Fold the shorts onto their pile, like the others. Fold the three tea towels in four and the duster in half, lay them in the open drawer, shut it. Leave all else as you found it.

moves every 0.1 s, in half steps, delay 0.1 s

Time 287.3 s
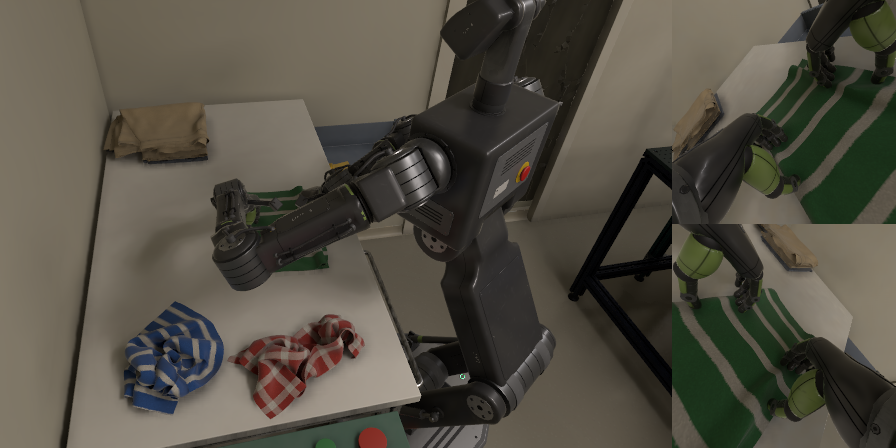C541 R497733519499600501445499584054t515512624i521581626m504581625r487582622l473584609e562682554 L458733510500600502489502401054t515488624i521419625m504419625r488419622l472416609e470665415

hold
Rt501505500i500498500m500499500r500494500l500494500 Lt501495500i500502500m500501500r500506500l500506500
Rt501514498i500493499m500496499 Lt501486499i500507500m500503500
R502504500t502522497i500489499m500494499 L504506499t502477496i500511499m500506499
R502504500t501522496i500489499m500493499r500496500l500497500 Lt502477496i500512499m500507499r500503500l500503500
Rt501511499m500494500r500495500l500495500 Lt501487498m500506500r500505500l500505500
Rt500501500m500495500r500493500l500493500 Lt500499500m500505500r500506500l500507500
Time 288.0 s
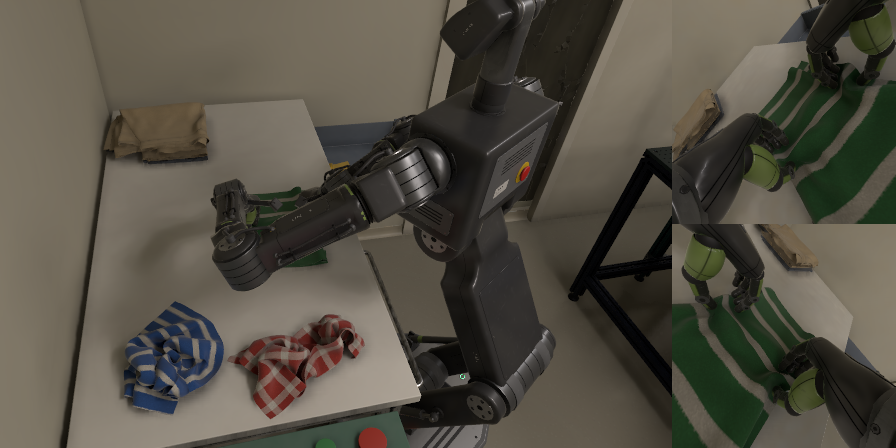C541 R497733519499600501446498584025t516533621i521571625m504575624r488575622l473577609e562682554 L459733510500600502488502401025t516466621i521428625m504425624r488425622l472423609e470665415

R504502499t499496502m500496500r500493500l500493500 Lt499504502r500507500l500507500
Rt499495501r500494500l500494500 Lt499505501m500503500r500505500l500505500
R504504499t499494502i500500501m500498501 L503506496t499505502i500501501m500501501r500504500l500504500
Rr500497500 Lm500501501
Rt499494502l500499500 Lt500504501r500502500
Rt500496501m500498500r500498500l500498500 Lt500503501i500501500m500501500r500503500l500502500
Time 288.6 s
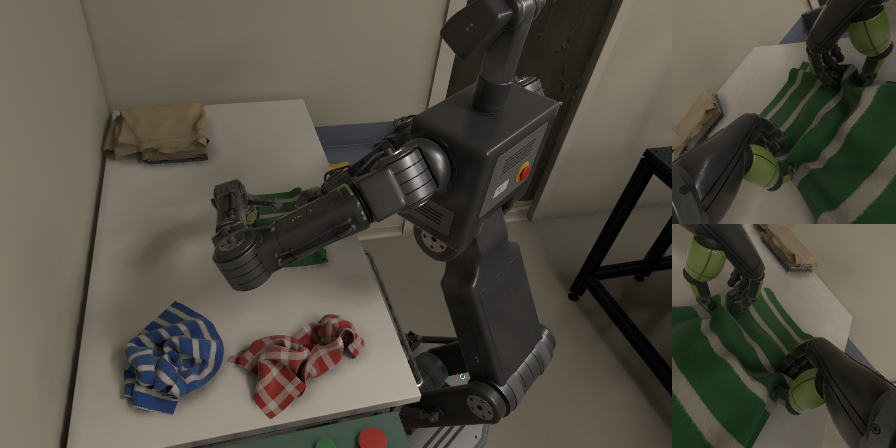C541 R497733519499600502446498584023t516531623i521568625m504571625r488566622l473568609e562682554 L459733510500600503488503401024t515470623i521431625m504430625r488433622l472432609e470665415

R504504499t500495501i500501500m500499500r500500499l500499500 Lt500504501r500501500l500501500
Rt500492501i500504500m500502500r500505500l500505500 Lt500507501i500497500m500497500r500496500l500496500
Rt500488501i500507500m500505500r500511500l500510500 Lt500510501i500494500m500494500r500490500l500490500
Rt500488501i500507500m500506500r500511500l500511500 L505506497t500512501i500493500m500493500r500489500l500489500
Rt500488501m500506500 L505506497t500512501i500493500l500492500
Rt500490501 Lt500511501i500494501m500496501
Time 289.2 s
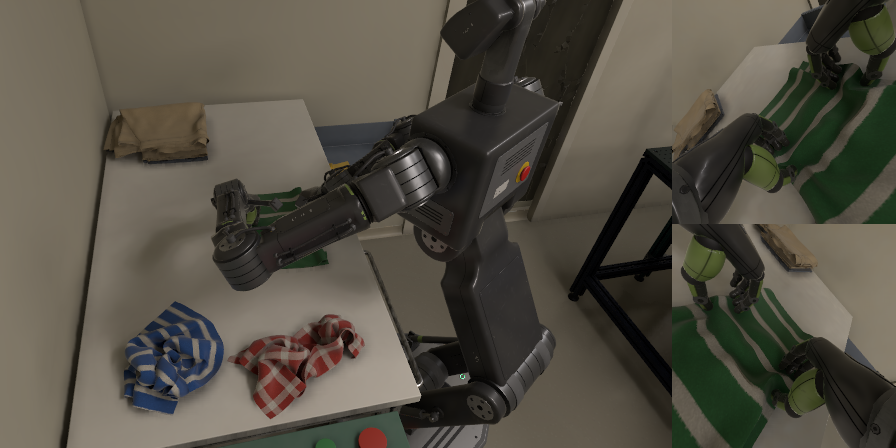C541 R497733519499600502446498584035t515524623i521574625m504574625r488574622l472575609e562682554 L459733510500600502489502401034t515476624i521427625m504426625r488427622l472425609e470665415

R504504499t500490501m499503500 Lt500510501
Rl500501500 Lt500510501
R502504498t500502501i500498500m500500501r500495500l500495500 Lt500498500i500501500m500501500r500505500l500506500
Rt501514498i500494499m500497499 Lt501490499i500504499m500502499
Rt502525495i500488498m501493499 L505506497t501483497i500508498m500504499
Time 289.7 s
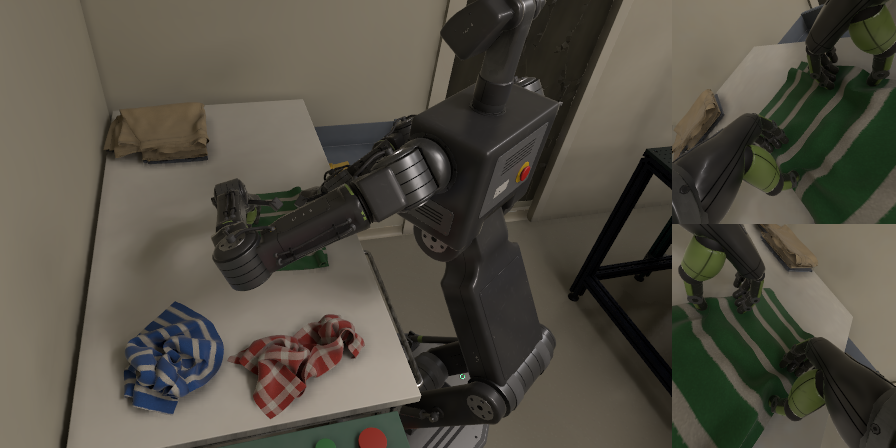C541 R497733519499600501445499584044t515518624i521575625m504578625r488574621l472576609e562682554 L459733510500600502488502401043t515482624i521424626m504423625r488425622l472424609e470665415

Rt503529492i500486497m500492498 Lt502480496i500510498m500505499
R502500502t502525492i500487497m500491499r500497500l500497500 Lt503476493i500513498m500507499r500502500l500501500
R502500500t501511497r500495500l500495500 L504504499i500511498m500507499r500503500l500503500
R502502498t499498502i500498500r500494500l500494500 L505504497t500493498i500507499r500505500l500504500
Rt499493504i500500501m500498501r500495500l500495500 L505504497t499504502i500502500m500503500r500506500l500505500
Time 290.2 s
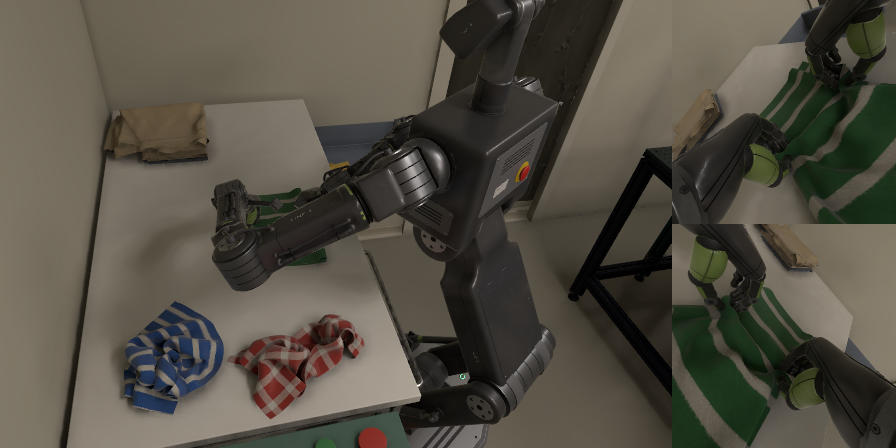C541 R496734519499600502446498584003t517546618i521562623m504568624r488569621l472571609e562682554 L459733510500600502488502401007t517456618i521436623m504431624r488430622l472428609e470665415

R504502499t499492504i500501501r500496500l500496500 L503506496t498509504i500499501m500501501l500504500
Rt499492503i500502501r500497500l500497500 Lt499509504i500498501r500503500l500504500
R504504501t499493502i500502501r500497500l500497500 Lt499508503i500497501r500502500
Rt499494502 Lt499506502i500497501m500500501r500502500
Rt499494502i500502501m500500501r500499500l500499500 Lr500501500
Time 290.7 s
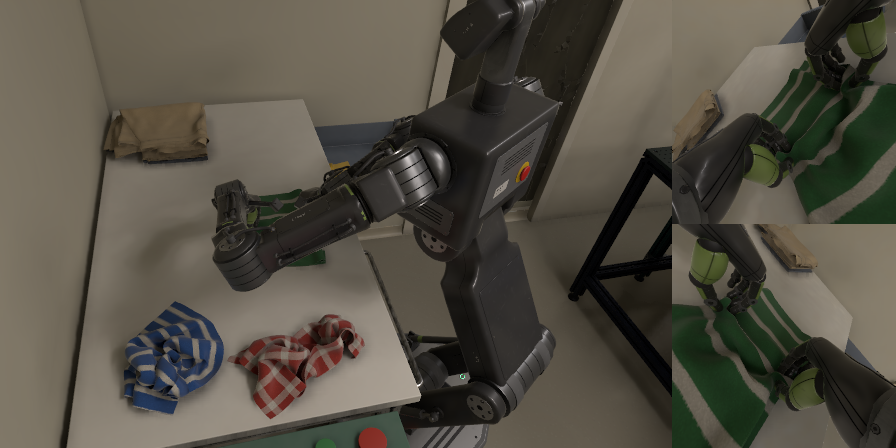C541 R496733519499600502445498584011t516538622i521563624m504567624r488563621l472565609e562682554 L459733510500600502488502401013t516463622i521437624m504433624r488436622l472434609e470665415

Rt499492502i500503501m500501501r500503500l500503500 L505506497t499507501i500496501m500499501r500498500l500498500
R502506498t499489502i500505501m500502501r500506500l500507500 Lt499510502i500495501m500498501r500495500l500495500
Rt499488502i500505501r500507500l500507500 Lt500510502r500494500l500494500
R504504501t500487502i500505501m500503501 Lt500510502i500495501m500498501
Rt500488502i500504500 Lt500509501i500496501m500498501
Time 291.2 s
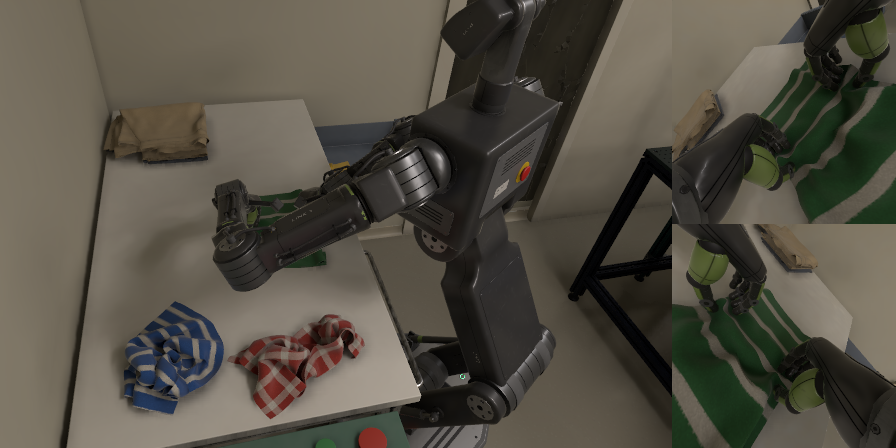C541 R496733519499600502445498584022t515530623i521568625m504568625r488569621l472571609e562682554 L459733510500600502489502401023t515470623i521433625m504432625r488431622l472429609e470665415

Rt500492502i501500500m500499501r500498500l500499500 Lt500501501i500498501m500499501r500505500l500505500
R502504498t500500501i500497500m500499500r500493500l500494500 L504508499t501492499i500503500m500502500
Rt501509499i500493499m500497499 L504506499t502483496i500507499m500504499
Rt502516496i499490498m500496498 Lt502478493i500510497m500506498
Rt503524492i499487496m500493498r500498500l501497500 Lt503477491i500513496m500507498r500501500l500502500
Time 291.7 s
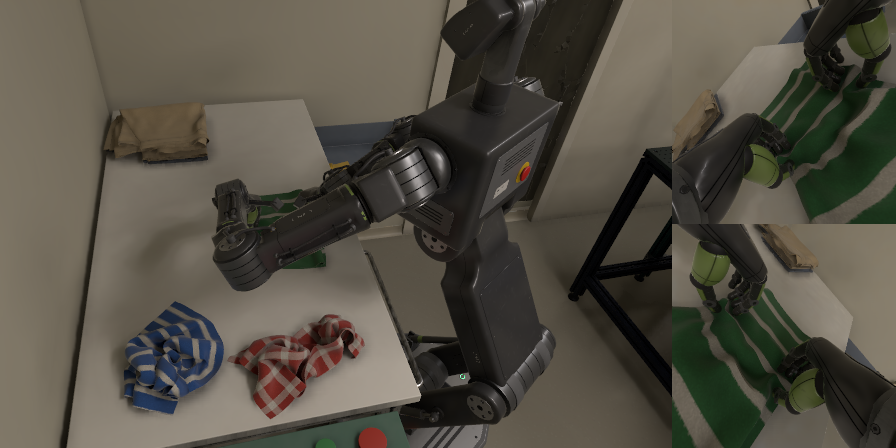C541 R496733519499600501445498584019t515531623i521565625m504567625r487563621l472566609e562682554 L459733510500600502489502401012t516462622i521436624m504434624r488436622l472434609e470665415

Rt502520492i499489496m500494498r500498500 L505504497t501486494i500509497m500506499r500502500
Rt502522489i500487495m500492497r500498500l500497500 L507504497t502481491i499512496m500507498l500502500
R502500500t502519491i500488496m500493498r500497500 Li499513496m501507498r500503500l500502500
R502502500t502516492i500489496m500495499l500498500 Lt502483492i499512496l500502500
Rt502514494i499489497r500497500l500498500 L504506499t501486494i500511497m501506499r500503500l500503500
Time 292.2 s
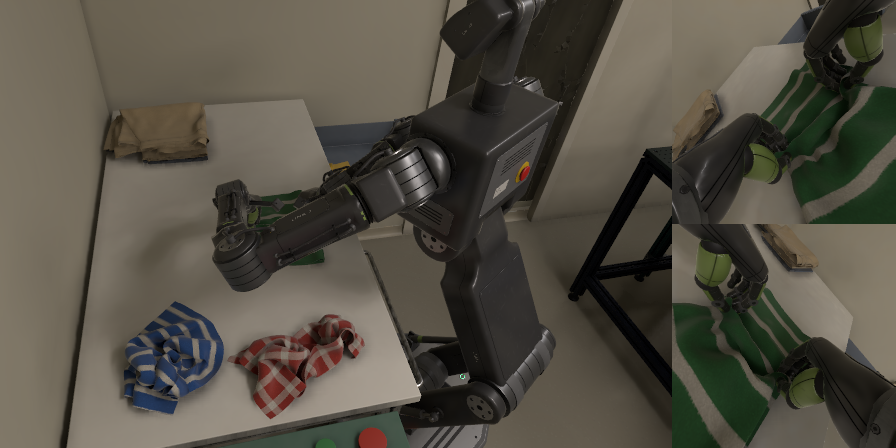C541 R496734519499600502445498584000t516545620i521559624m504560623r487560622l472562609e562682553 L460733510500600502489502401001t517454620i520439624m504438623r488438622l472436609e470665415

Rt501510497i500491498m501497500r500497500l500497500 Lt501490495i500510497m500505499
R502504500t500505499i500493499m501498500 Lt500493497i500508498m500504499r500502500
Rt501511496i500490497m501496499r500498500l500498500 Lt501487494i500511497m500506499r500502500l500501500
R500504500t501510496r500498500l500498500 Lt501485493m500506498
Rt502519491i499486495m500493498 Lt503474485i499518493m500509496l500501500
Rt502523488i499484493m500492497 L507508497t504470482i499520492m500510496
Rt504530482i499479491m500490496 L507506497t504469481i499521491m500511496l500501500
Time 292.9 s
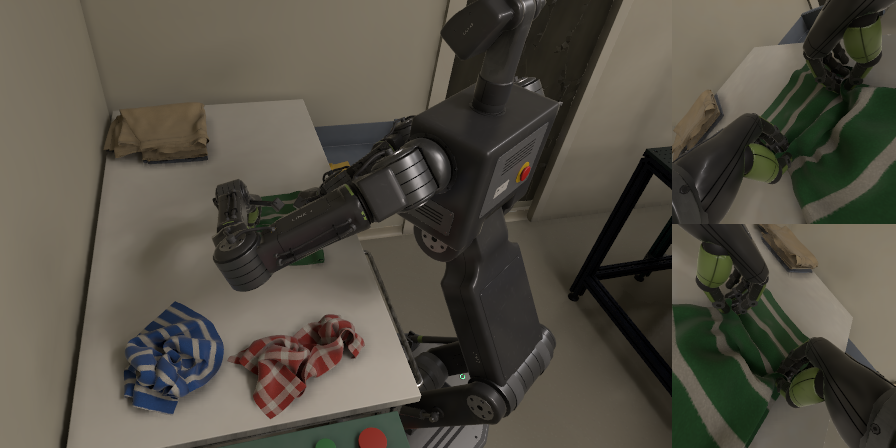C541 R496733519499600502446498584000t517544621i521558625m504559624r487556622l472558609e562682553 L460733511500600502489502401000t517455620i520440624m504439624r487442622l472440609e470665415

R500502500t505532480i499477490m500489496r500499500l501499500 Lr500501500
Rm501489495 Lt505469480i500523490m501512495r500502500l500502500
Rt506532479i501476489m501488495r500498500l500498500 Lt506468480r500502500
R504504501t505533479i500475488m501488495r500498500l500498500 L504506499i500524490
Lt501467479i492522490m501513494r500502500l500501500
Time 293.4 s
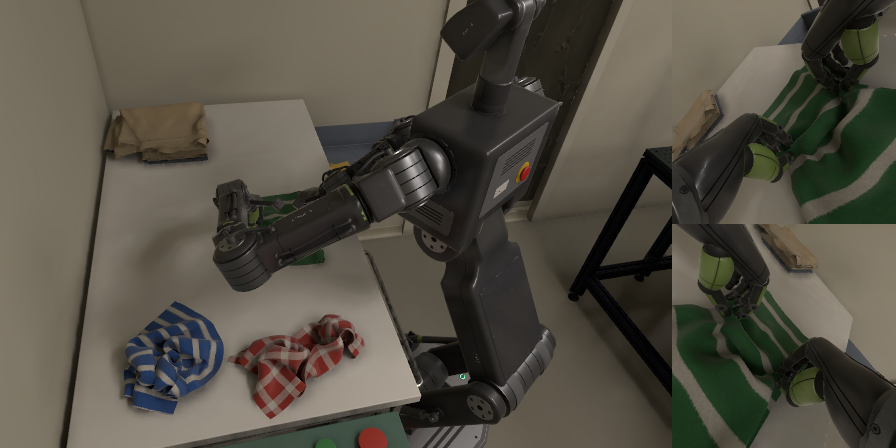C541 R496733519499600502446498584000t516546621i520559625m504559625r487554622l472556609e562682553 L460733511500600502489502401000t521455621i529441625m504439625r487444622l472442609e470665415

Li490521491l500501500
Ri500474488m501487494r500499500l500499500 Li492522490m500514494
Li497525489
Rt505533479
Ll500501500
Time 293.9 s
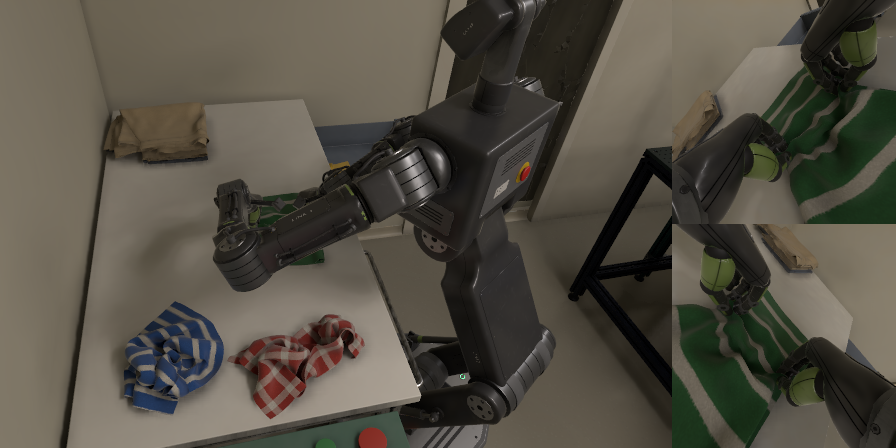C541 R496733519499600502445498584000t516546621i520559625m504559625r487553622l472554609e562682553 L460733511500600502488502401000t517453620i518438625m503442624r487445622l472443609e470665415

Ri499473488
Lt503468479r500501500
Rm501486494r500499500
Ri498473487l500499500
R502502500t505533478i498473487 L505504497i500527488
R502496500 L505498497
R502488500 L504490499i500527488
R502480500 L502482498
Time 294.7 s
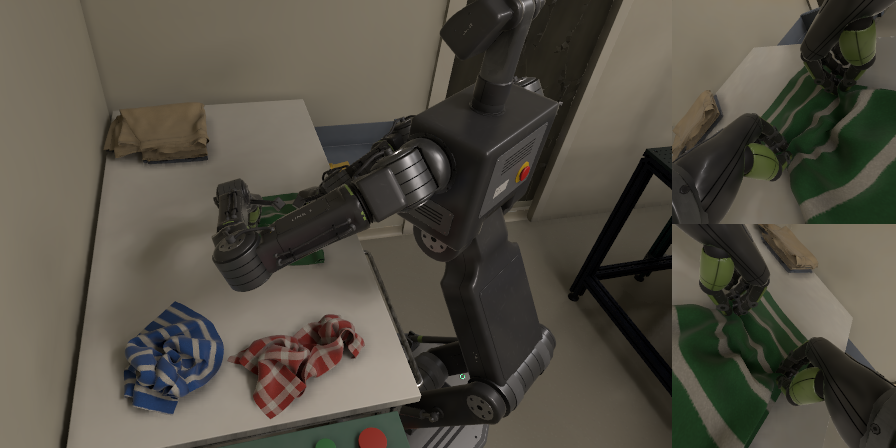C541 R496733519499600502446498584000t517547621i521559626m505558625r487552622l472553609e562682553 L460733510500600502488502401000t517452620i518438626m503442624r487446622l472444609e470665415

R504474499t505534478i498472487m500486493r500499500 L502476500l500501500
R504474499 L504474501500502500500
R502476500l500499500 L504474501
R502476500r500499500 L502476500
R502474500 L502476500
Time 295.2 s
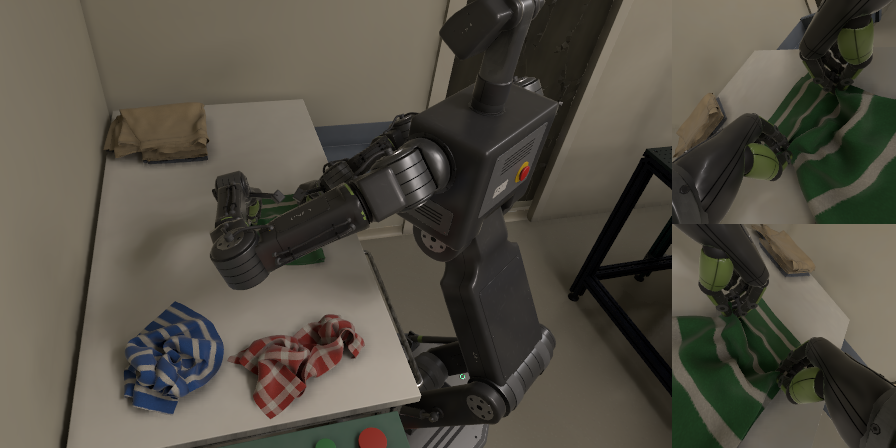C541 R496727519499600502445498584000t517549620i522560626m503554624r487551622l472553609e561680554 L460727510500600502488502401000t519452621i520438626m503442624r487446622l472445609e469663414

R502476500i497470486m502489495 L502476500
R502480500 L502480500
R504486501 L504484501
R502492500t504532478
R502496500l500499500
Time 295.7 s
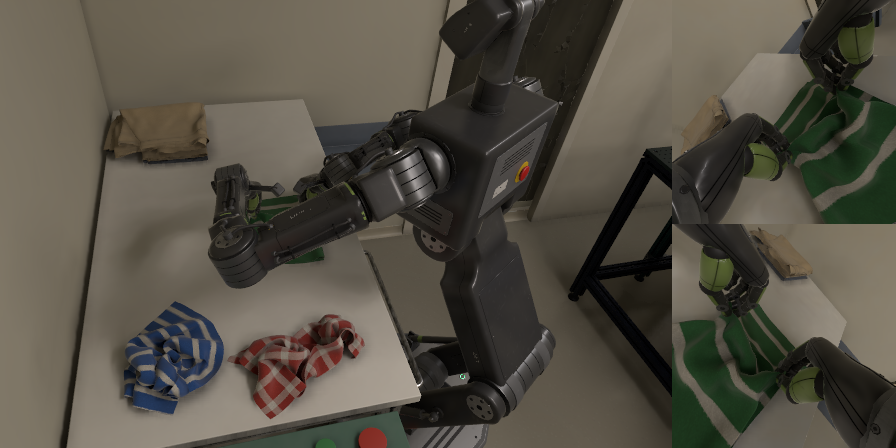C541 R496722519499600502445498584000t518549621i523559627m505554625r487550622l472552609e560679555 L460722510500600502488502401000t519452621i520438626m503442624r487446622l472445609e469661413

hold
hold
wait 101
R504486501500500502500 L500484498
R506472501502500502500e493486505 L498472498502498500500
R508460501504500503500e489478506 L498458500506498501500
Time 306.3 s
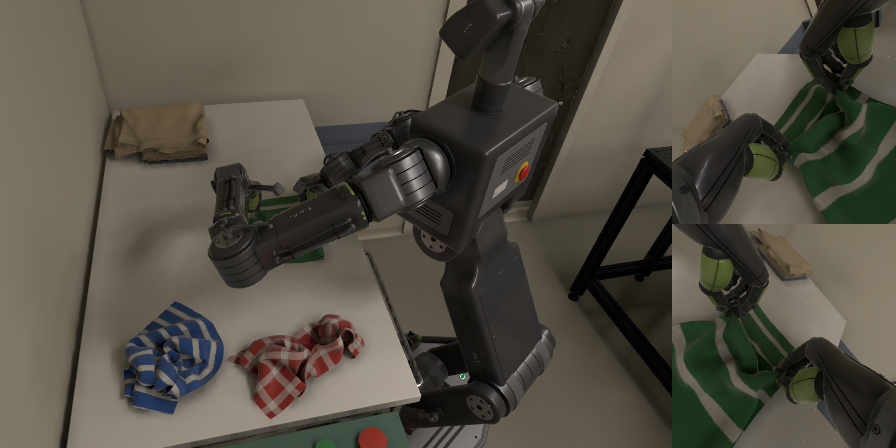C541 R496721519499600502445498584000t518549621i523559627m505554625r487550622l472551609e560678555 L460721510501600501487501401000t519452621i520438626m503442624r487446622l472445609e468661413

R510450501505502505500e482468510 L498448500508498499500
R508446501507502505500e478458511 L496442497508498499500
R508444501507502505500e474448510 L498442498508498499500
R506444503506502503500e470428514 L498442500508496499500
R506446503506502503500e469414516 L500444502506496499500t503468479
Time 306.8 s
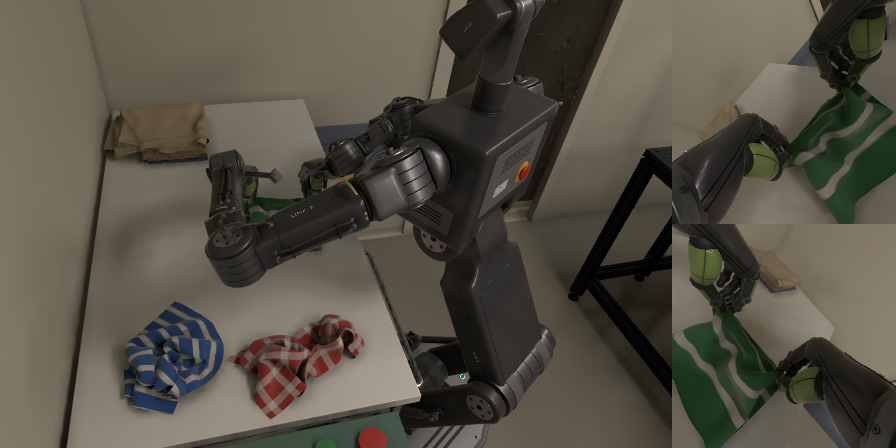C541 R497708519495600507447491584000t518549620i523559627m505554625r487550622l472551609e555668558 L459708510501600508490508401000t519452621i520438626m503442624r487446622l472445609e468656409

R506444503506502503500e472412510 L500442502506498499500
R508444503506502501500e479418507 L500444502506498499500
R508444503506504503500e483422504 L500444502506498501500i499528488m501512495
R506446503504504503500e488432500 L499444504504498501500r500501500
R504454503504502501500e492446499 L499454504504498499500
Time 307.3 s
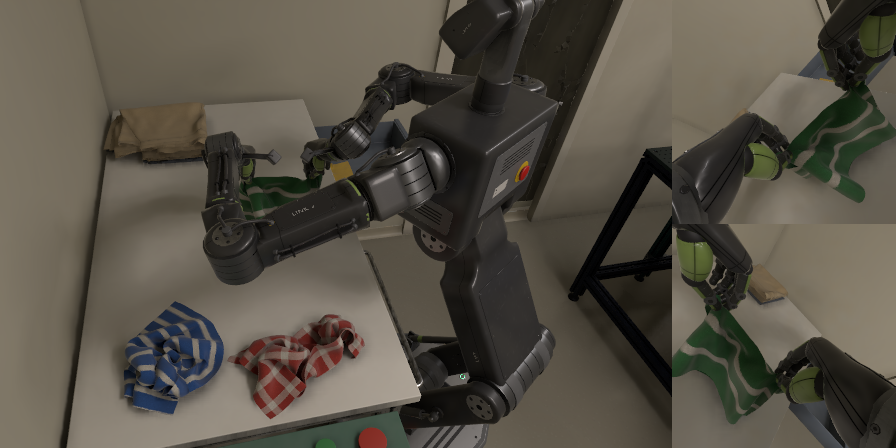C541 R498693520492599512449485585000t518549620i523559627m505554625r487550622l472551609e549646561 L458693511501599515492515401000t519452621i521438626m503443624r487446622l472445609e468651406

R504466503e494458497 L501466504i498529487l500501500
R504482503502500500500 L502482500t502468479m502511495
hold
L502496500r500501500
hold
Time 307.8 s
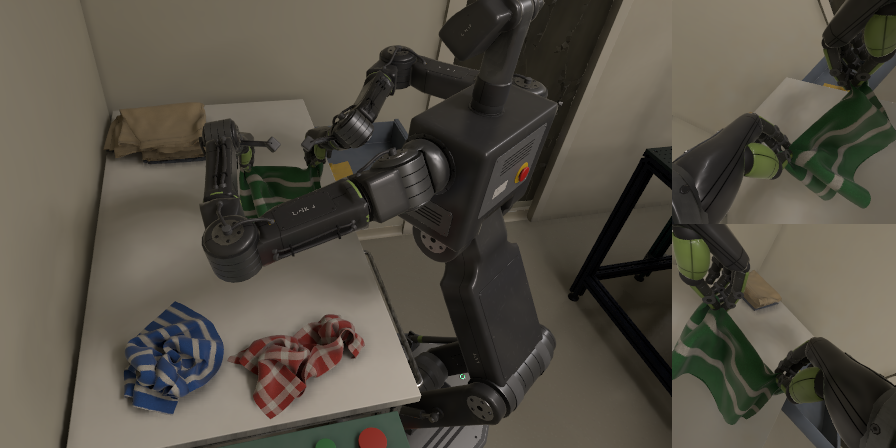C541 R498686521491599514450483585000t518549620i523559627m505554625r487550622l472551609e548637561 L457686511502599516493517402000t520451621i522437626m504444625r487447622l472445609e468650407

hold
Lm500512494
hold
hold
hold
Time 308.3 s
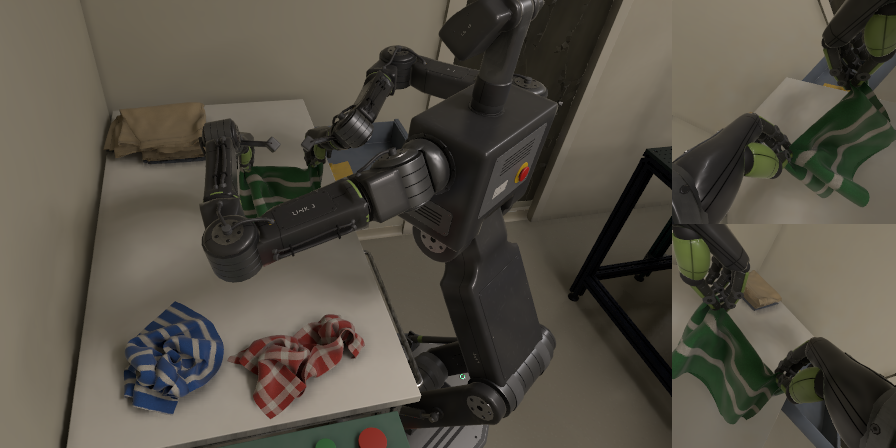C541 R498686521491599514450483585000t518549620i523559627m505554625r487550622l472551609e548637561 L457686511502599516493517402000t520450621i522437626m503444625r487448622l472446609e468650407

Lt502468478
hold
hold
hold
hold
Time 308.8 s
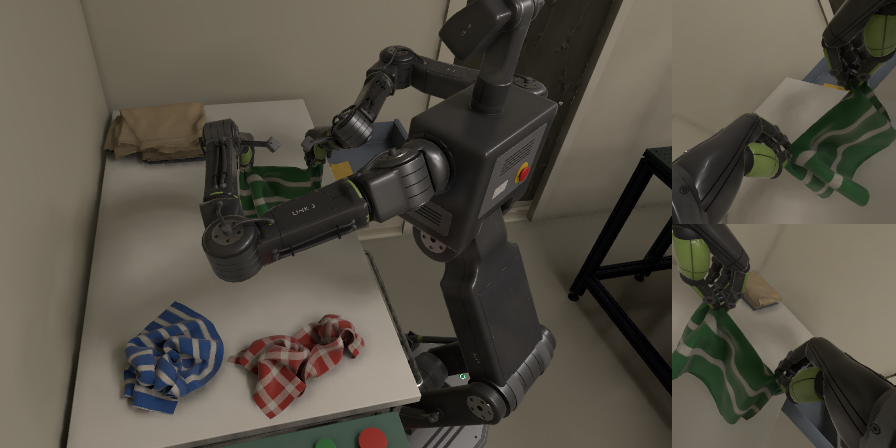C541 R498686521491599514450483585000t518549620i523559627m505554625r487550622l472551609e548637561 L457686511502599516493517402000t520450621i522437626m503444625r487448622l472446609e468650407

hold
hold
hold
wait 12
B500497502
B499491506
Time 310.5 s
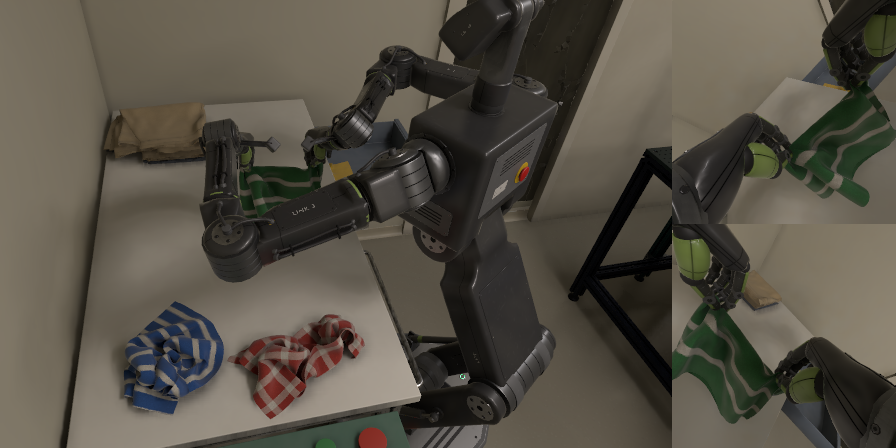C541 R498686521491599514450483585000t518549620i523559627m505554625r487550622l472551609e548637561 L457686511502599516493517402000t520450621i522437626m503444625r487448622l472446609e468650407

B499483511
B498475515
B498468520
B497461524
B497454528
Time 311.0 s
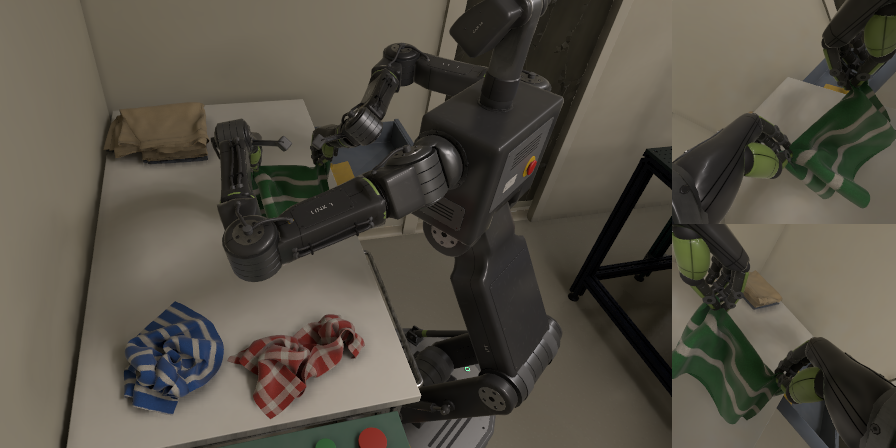C541 R503686524491599514446483583000t518549620i523559627m505554625r487550622l472551609e552637567 L463686513501599517498517401000t520450621i522437626m503444625r487448622l472446609e479650409

B497449532
B497444535
B497439538
R504498501 B497436540
B497433542
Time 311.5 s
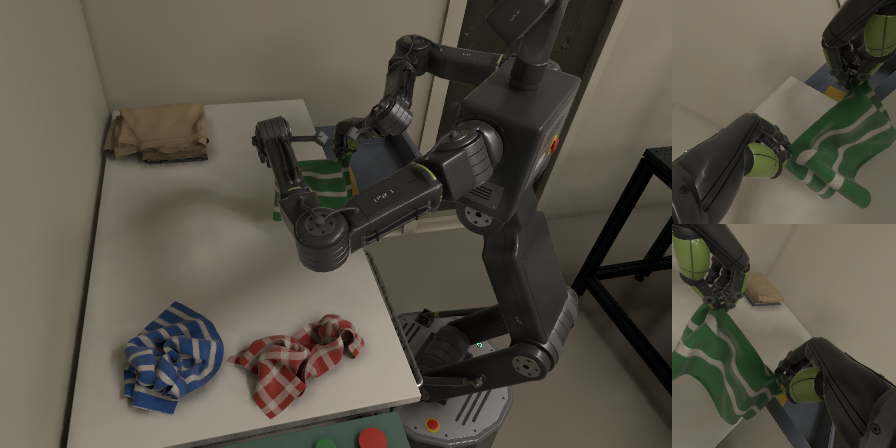C541 R518686534489599513436483575000t518549620i523559627m505554625r487550622l472551609e560637582 L480686517499599517510517402000t519450621i522437626m503444625r487448622l472446609e508650416

B496431543
B496430543
B497430544
B497431544
B497433542
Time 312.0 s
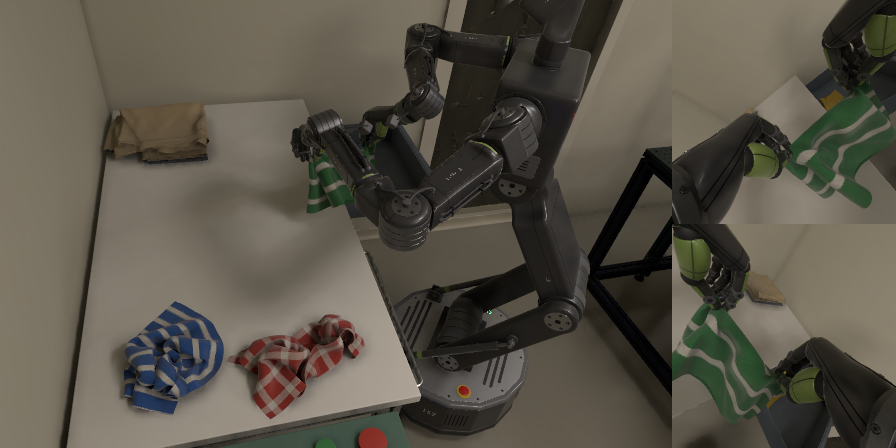C541 R535686550487599511425483564000t518549620i523559627m505554625r487550622l472551609e569637604 L500686527496599516526517405000t519450621i522437626m503444625r487448622l472446609e545650432

B497435540
B497437539
B497442536
B497447533
B497452530
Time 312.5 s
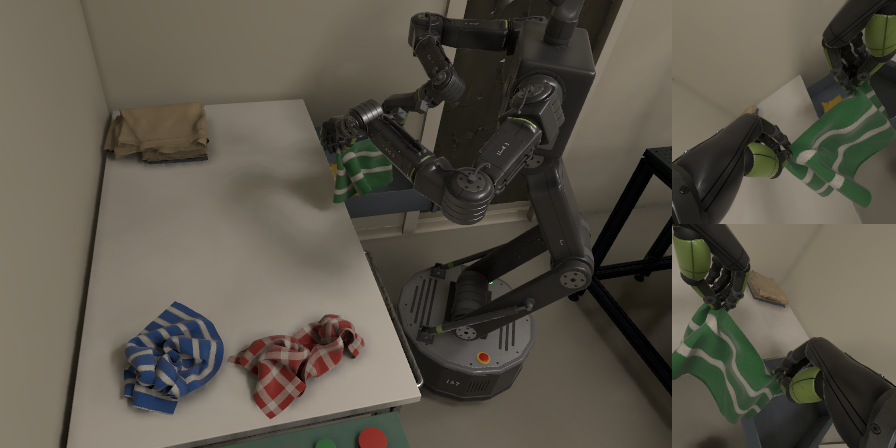C541 R548686567486599509416483551000t518549620i523559627m505554625r487550622l472551609e573637625 L517686539494599515540516410000t519450621i522437626m503444625r487448622l472446609e576650452

B497458527
B497465522
B498472517
B499479513
B499487509
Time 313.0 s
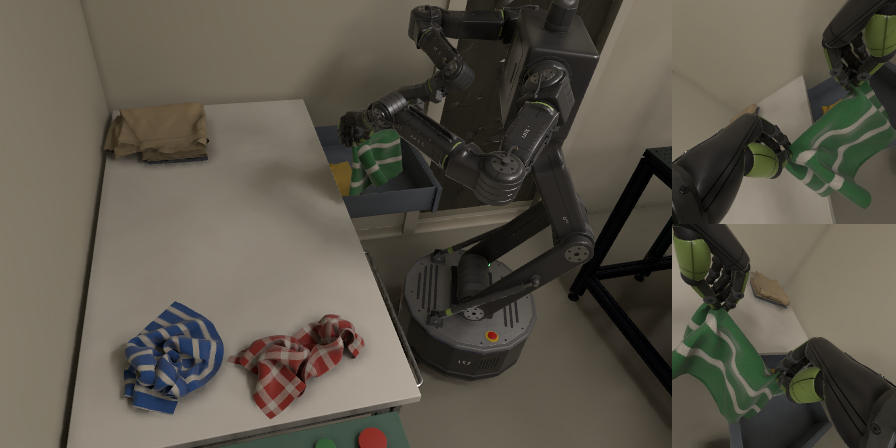C541 R555686578485599507411483543000t518549620i523559627m505554625r487550622l472551609e575637638 L527686548492599514549516414000t519450621i522437626m503444625r487448622l472446609e594650466

B499495504
hold
hold
hold
L503496505500500502500
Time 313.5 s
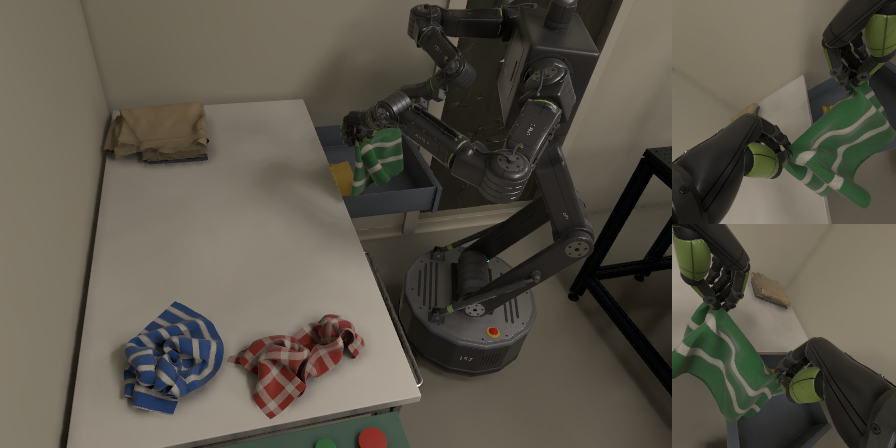C541 R556686579485599507411483542000t518549620i523559627m505554625r487550622l472551609e575637640 L528686548492599515550517415000t519450621i522437626m503444625r487448622l472446609e597650468

L503496507
hold
hold
hold
hold
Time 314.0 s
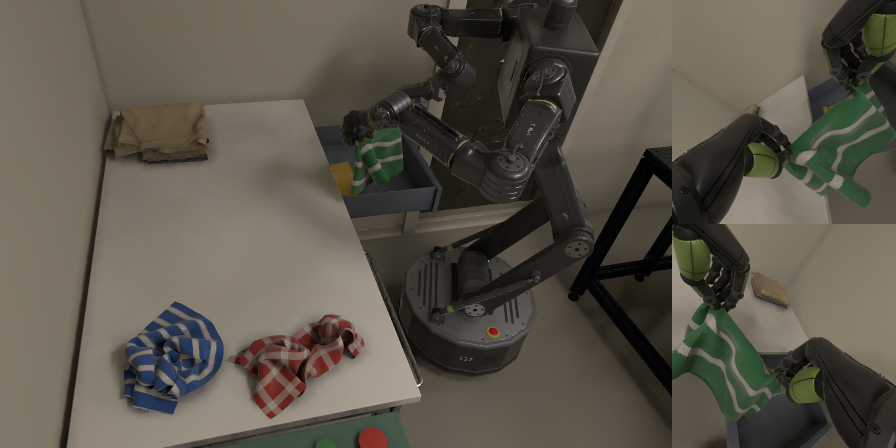C541 R556686580485599507411483542000t518549620i523559627m505554625r487550622l472551609e575637641 L528686549491599515550517415000t519450621i522437626m503444625r487448622l472446609e597650468

hold
hold
hold
R501500520500496500500 L506498515500496502500
R498502538502490498500 L510500528498490502500
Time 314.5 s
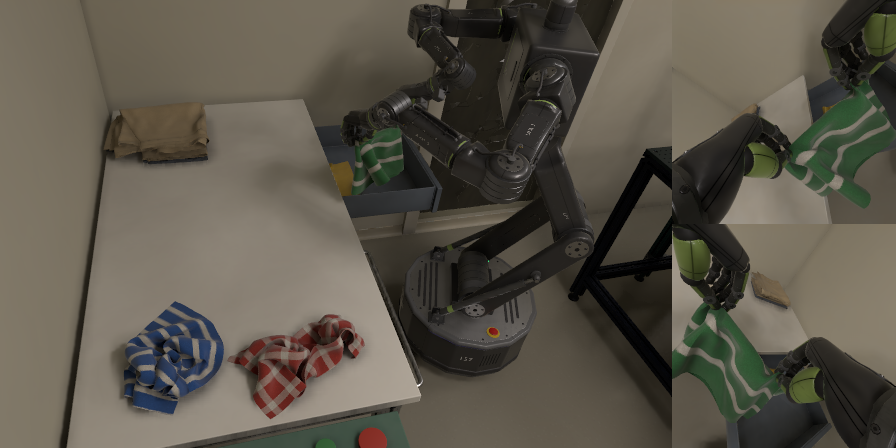C541 R556686580485599507411483542000t518549620i523559627m505554625r487550622l472551609e575637641 L528686549491599515550517415000t519450621i522437626m503444625r487448622l472446609e597650468

R497504558502484498500e503478565 L516504543498482502500
R495506574502478498500e508474584 L520506556498478502500
R497506578504476499500e515480593 L525506560497476504500
R499508579504476499500e522486594 L527510561497474504500
R499510577504478499500e529490593 L527510561497474504500
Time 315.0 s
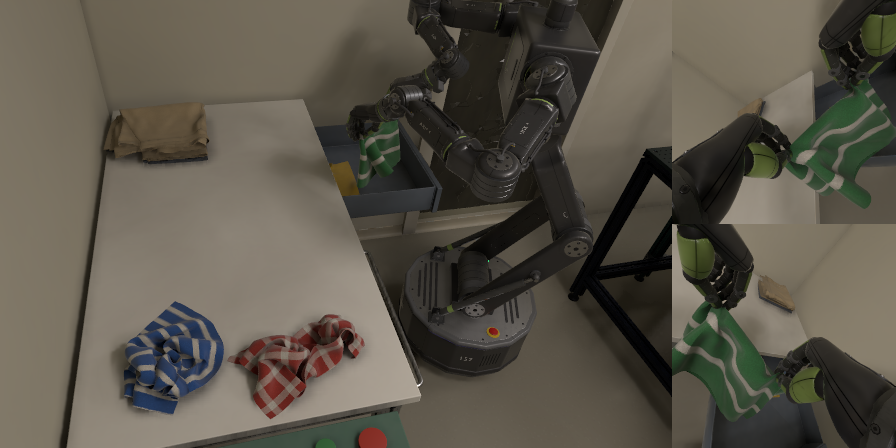C541 R555688595485599507405483526000t518549620i523559627m505554625r487550622l472551609e576633660 L532688560488599511563516424000t519450621i522437626m503444625r487448622l472446609e592652472

R499508575504478499500e536492596 L529508561497476504500
R499512577502476500500e548494602 L533512562498474502500
R500514579500474500500e561498606 L535514564498474500500
R503514577500474500500e570498603 L539514566500474502500
R507516578500474500500e579500595 L541516567500474502500
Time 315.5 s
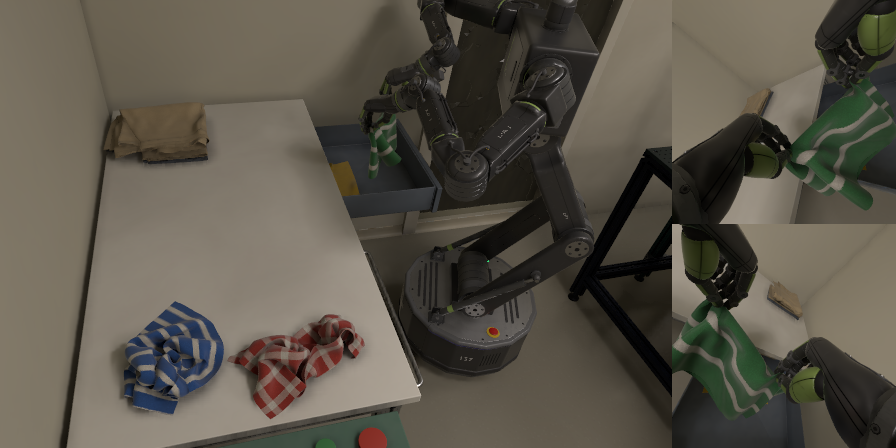C541 R554691616484598506401483503000t518549620i523559627m505554625r487550622l472551609e588631688 L540691577484599506579516441000t519450621i522437626m503444625r487448622l472446609e581663486

R507518576498474500500 L543518567500474500500
R508520572498474500500 L545520565500474500500
R508520568500476500500 L545520565500476500500
R510520566500478500500 L545522563498476500500
R511520564500478500500e584498545 L545522563498476500500
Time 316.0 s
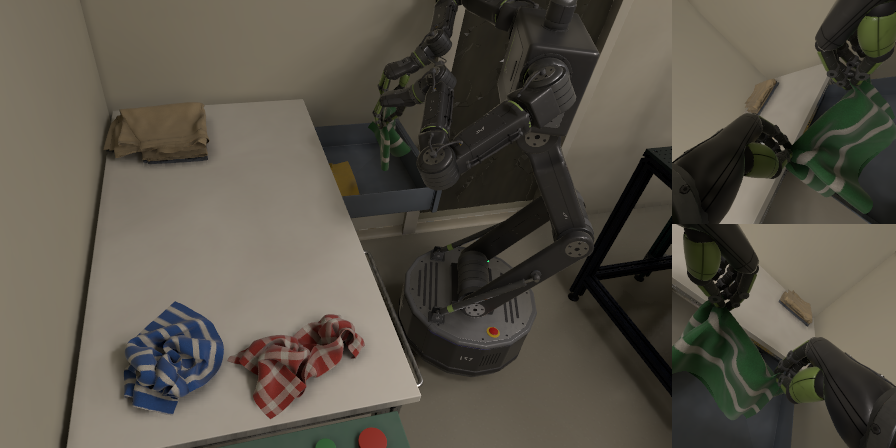C541 R555697636483599502404484479000t518549620i523559627m505554625r487550622l472551609e612632711 L552697595483598502591517462000t519450620i522437626m503444625r487448622l472446609e573676511

R511520562500478500500 L545520563500478500500
R512520554500480500500 L544520557500482500500
R511520546500482500500 L541520551500484500500e487488577
R510522540500482500500 L536524544500484500500e455432570
R509530536500482500500 L531532537500482500500e455416570
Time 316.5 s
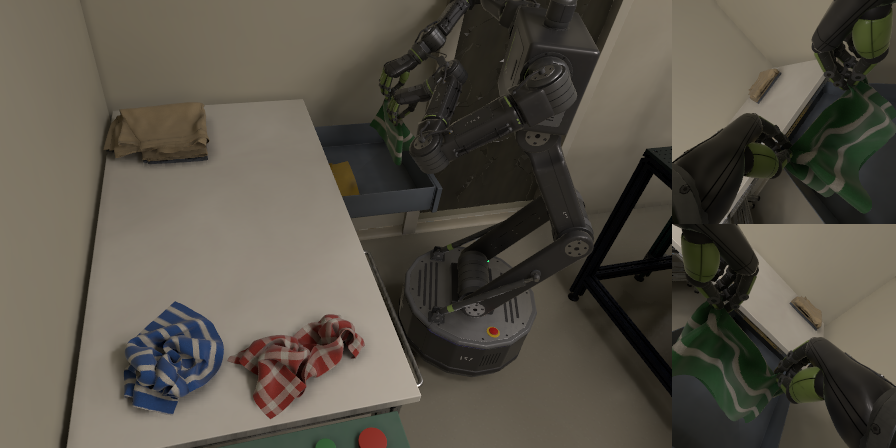C541 R558703653483598498410484461000t518549620i523559627m505554625r487550622l472551609e632632720 L564703612483599498597516480000t519450620i522437626m503444625r487448622l472446609e572681538

R508542529500484500500e525520506 L528542532500482500500e482450566
R509558524500486500500 L526556528502484500500e511500552
R508560517500490500500 L521558521502488500500e526534532
R505548509500492500500 L514548512500492498500e530546515
R504530503500494500500 L510532503e524538504
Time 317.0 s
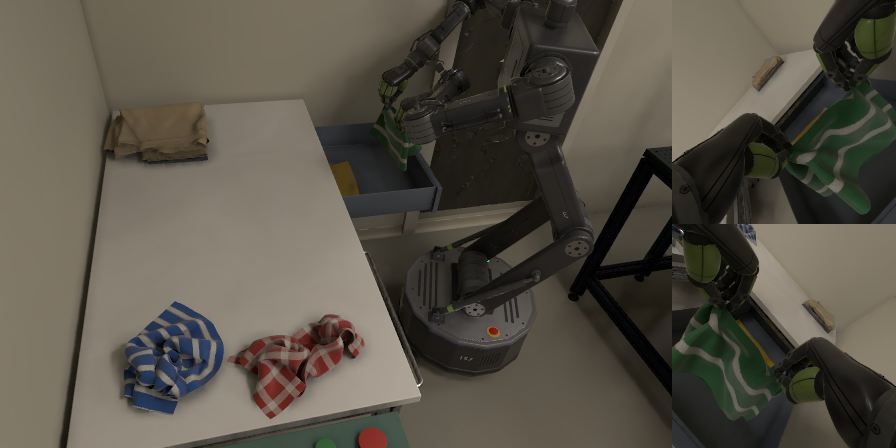C541 R560717661483599496416484448000t518549620i523559627m505554625r487550622l472551609e637637721 L570716621482598495598517495000t519450620i522437626m503444625r487448622l472446609e570673553

R502512500 L506512501
hold
hold
L500498498
hold
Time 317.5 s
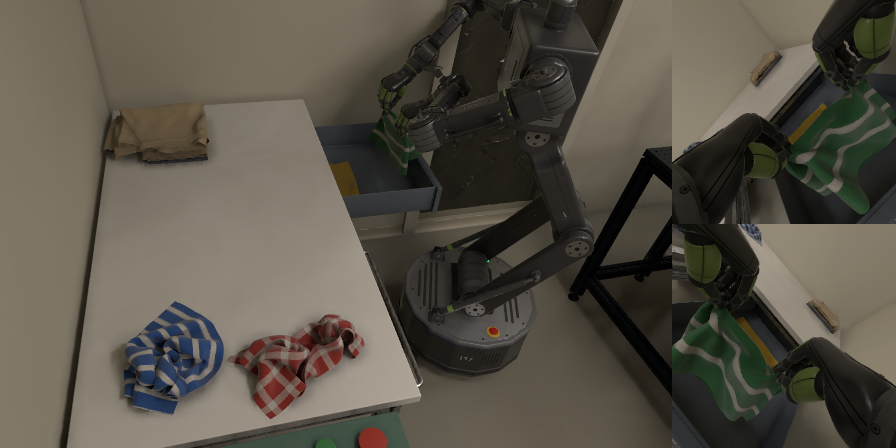C541 R560721662483599495417483446000t518550620i523559627m505554625r487550622l472551609e636638721 L572721622484599495599516497000t519450620i522437626m503444625r487448622l472446609e573678553

L501498496
R501496494 L501498494
L501498494
hold
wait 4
R493500491 L493498491
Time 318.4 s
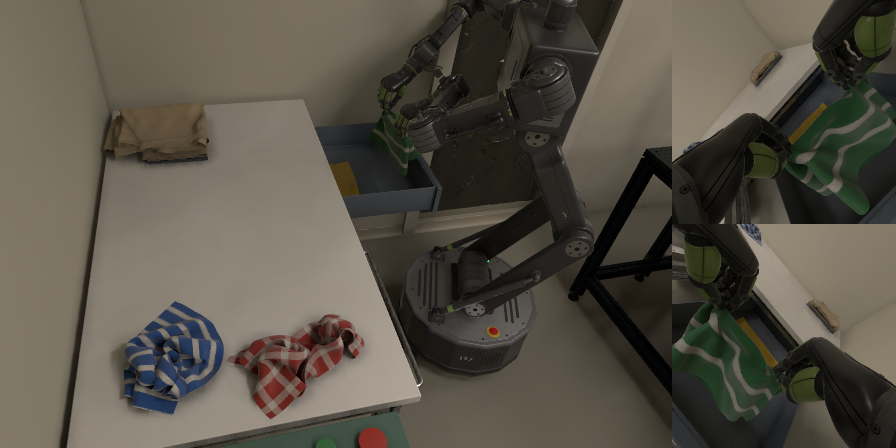C541 R560721662483599495417484446000t518550620i523559627m505554625r487550622l472551609e636638721 L571721621484599495599516497000t519450620i522437626m503444625r487448622l472446609e573678553

R482500483 L482500483
R475504478 L475506478502498500500
R475510476 L475510478
R487516480 L487516482
R498522488500500502500 L498522486
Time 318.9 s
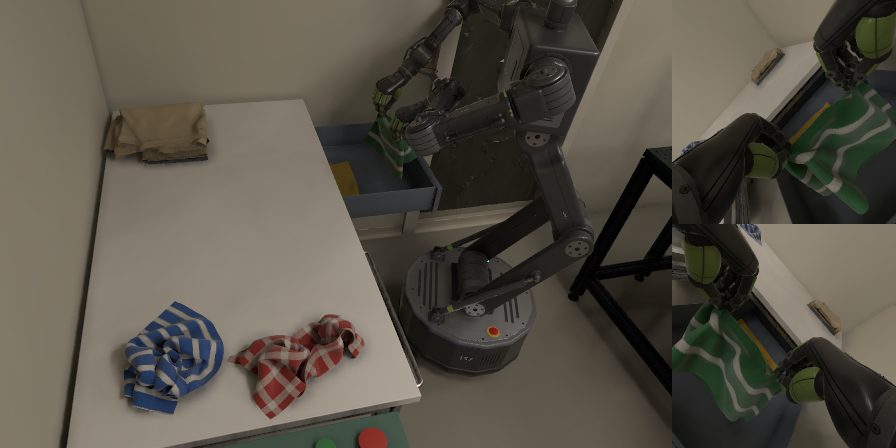C541 R555723657484599495417484446000t518550620i523559627m505554625r487550622l472551609e628641718 L566723617484599496599516498000t519450620i522437626m503444625r487448622l472446609e571678546

R505530491 L505530491500500502500
R509534493 L509534493
R513532496 L515534496e510512501
R518528499 L518530499e509510505
R528524502 L528524502
